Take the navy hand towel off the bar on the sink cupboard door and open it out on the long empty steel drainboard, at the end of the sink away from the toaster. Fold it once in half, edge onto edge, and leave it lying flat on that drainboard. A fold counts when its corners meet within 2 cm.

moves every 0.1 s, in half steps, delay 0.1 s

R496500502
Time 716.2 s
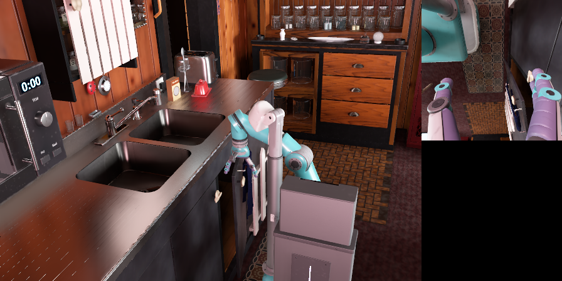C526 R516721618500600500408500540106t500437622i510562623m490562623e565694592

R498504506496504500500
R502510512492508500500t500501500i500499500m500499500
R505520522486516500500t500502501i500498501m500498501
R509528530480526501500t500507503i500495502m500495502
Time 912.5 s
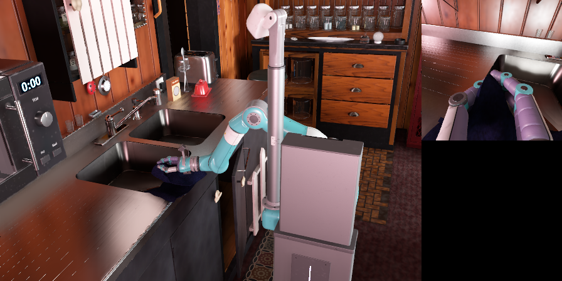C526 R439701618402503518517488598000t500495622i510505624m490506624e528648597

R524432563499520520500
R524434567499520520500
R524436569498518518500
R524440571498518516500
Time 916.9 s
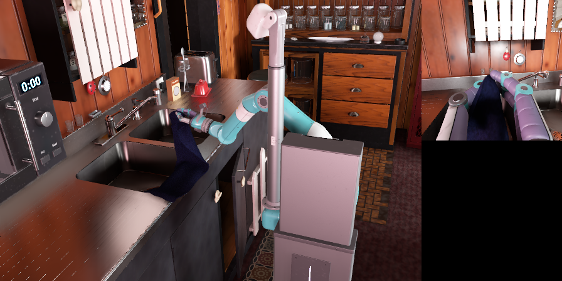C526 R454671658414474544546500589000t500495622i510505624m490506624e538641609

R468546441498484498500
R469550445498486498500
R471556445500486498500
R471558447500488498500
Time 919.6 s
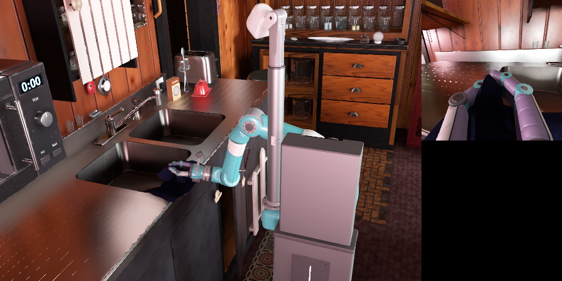C526 R448710611402483508508500600000t500495622i510505624m490506624e523660600

R497540468500486492500
R493536476500488494500
R490532484498490494500
R490526490498492496500
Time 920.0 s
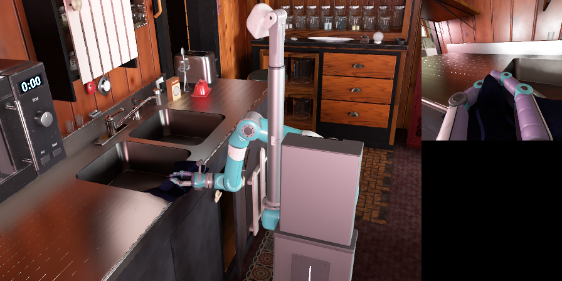C526 R449717604401488500500500600000t500495622i510505624m490506624e522663600

R490516494500494496500
R492510498
hold
hold
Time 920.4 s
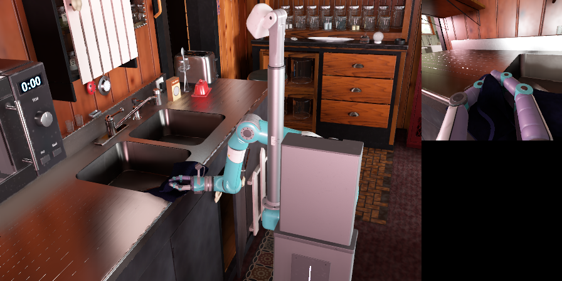C526 R448720603401490496496500600000t500495622i510505624m490506624e521665600

R496494506502502500500
R496484512502504500500
R496470518502506500500
R493456526504510500500
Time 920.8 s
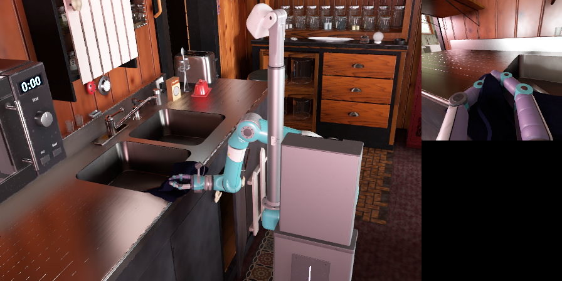C526 R448717604401490498498499600000t500495622i510505624m490506624e523661600

R495448532506512500500
R497444536508514500500
R499440542508514498500
R501438548510516498500
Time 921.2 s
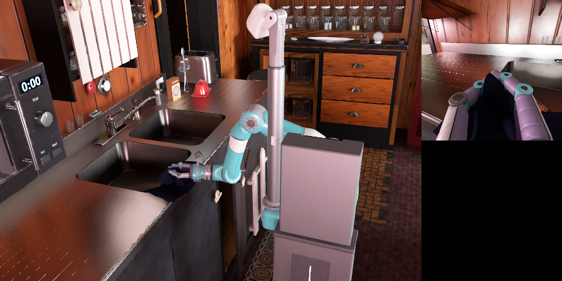C526 R448705611401490507507494600000t500495622i510505624m490506624e527651600

R505440552510518498500
R505440556512518498500
R506442558512518498500
R508444558512518498500
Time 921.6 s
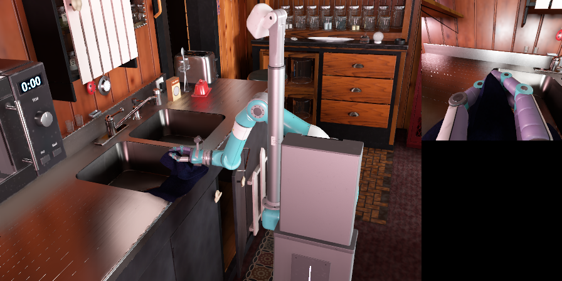C526 R450692622402490518519486597000t500495622i510505624m490506624e534641601

R510446558512518496500
R510450558514518496500
R511456554512516496500
R511462550512514496500
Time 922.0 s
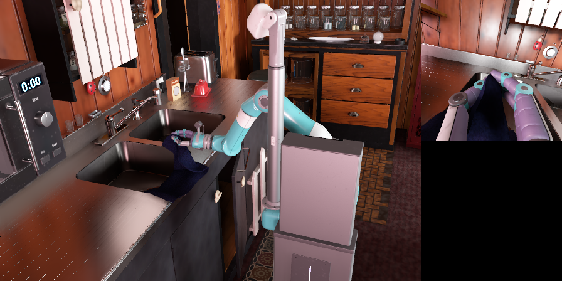C526 R453680635405490529531477592000t500495622i510505624m490506624e540635602

R507472538508510496500
R503482526506508498500
R500490516
hold
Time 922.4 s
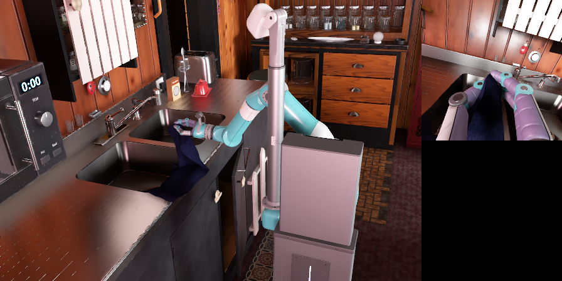C526 R455674642407490535537471588000t500495622i510505624m490506624e543632603

hold
hold
hold
hold
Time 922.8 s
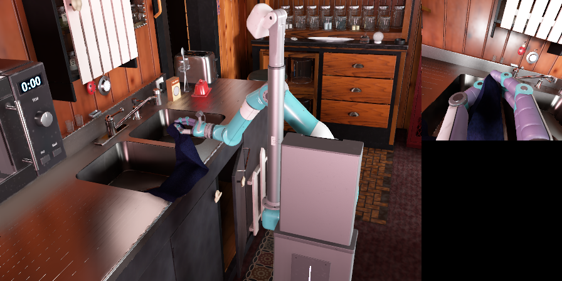C526 R455674642407490535537471588000t500495622i510505624m490506624e543632603

hold
hold
hold
hold
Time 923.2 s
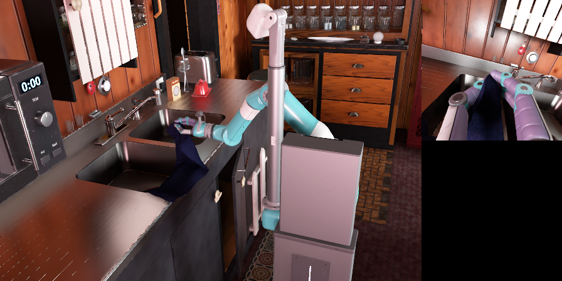C526 R455674642407490535537471588000t500495622i510505624m490506624e543632603

hold
hold
hold
hold
